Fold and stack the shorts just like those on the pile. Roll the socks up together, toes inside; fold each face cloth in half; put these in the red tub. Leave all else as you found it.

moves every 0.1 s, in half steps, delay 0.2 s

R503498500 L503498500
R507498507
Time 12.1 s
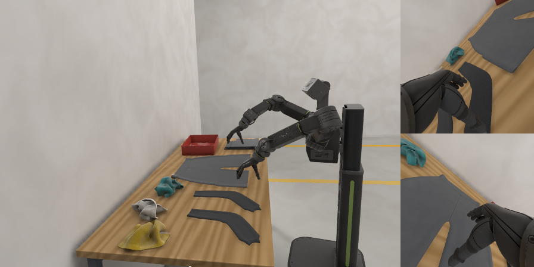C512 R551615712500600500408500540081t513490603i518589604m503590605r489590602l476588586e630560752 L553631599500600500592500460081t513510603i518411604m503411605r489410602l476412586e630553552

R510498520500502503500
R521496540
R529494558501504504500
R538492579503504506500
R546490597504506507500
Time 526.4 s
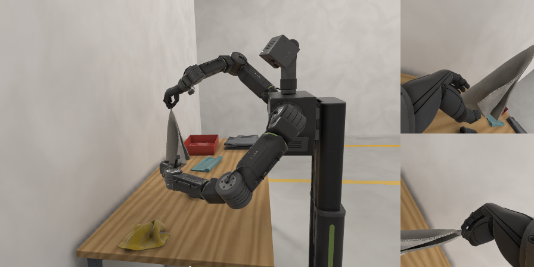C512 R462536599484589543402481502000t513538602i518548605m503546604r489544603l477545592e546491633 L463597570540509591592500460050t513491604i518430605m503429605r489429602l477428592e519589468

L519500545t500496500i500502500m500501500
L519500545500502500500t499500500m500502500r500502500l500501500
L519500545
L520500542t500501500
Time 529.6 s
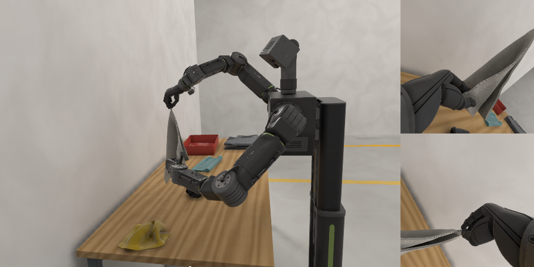C512 R462536599484589543402481502000t513538602i518548605m503546604r489544603l477545592e546491633 L467598583540509591591500459001t513470606i519456606m503457607r489461602l477460592e517590475

Lm501507496
hold
hold
hold
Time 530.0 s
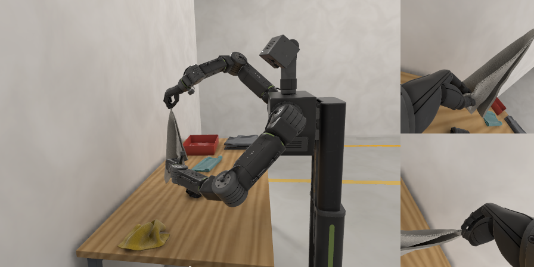C512 R462536599484589543402481502000t513538602i518548605m503546604r489544603l477545592e546491633 L467598583540509591591500459000t513469606i517456606m503457607r489461602l477460592e517590475

hold
hold
hold
hold
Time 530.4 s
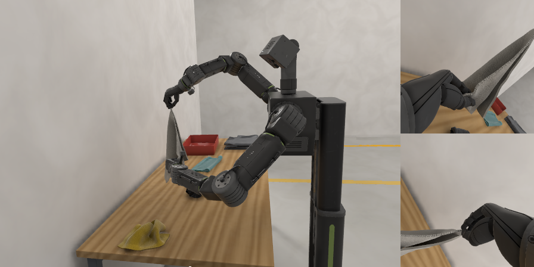C512 R462536599484589543402481502000t513538602i518548605m503546604r489544603l477545592e546491633 L467598583540509591591500459000t513469606i517456606m503457607r489461602l477460592e517590475

hold
hold
hold
hold
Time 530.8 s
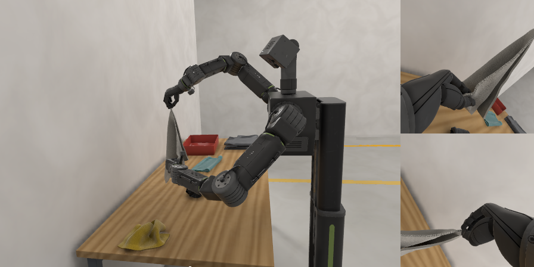C512 R462536599484589543402481502000t513538602i518548605m503546604r489544603l477545592e546491633 L467598583540509591591500459000t513469606i517456606m503457607r489461602l477460592e517590475

hold
hold
hold
hold
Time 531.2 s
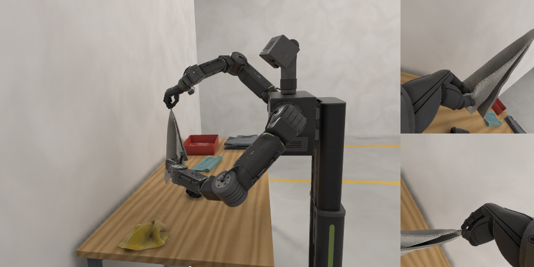C512 R462536599484589543402481502000t513538602i518548605m503546604r489544603l477545592e546491633 L467598583540509591591500459000t513469606i517456606m503457607r489461602l477460592e517590475

hold
Le511518512
Le519530518
R503500503 L501498499499500501500e521530516
R504500504 L499496493496498504500e512516508
R502502509497500500500 L495492486491498505500e500496492
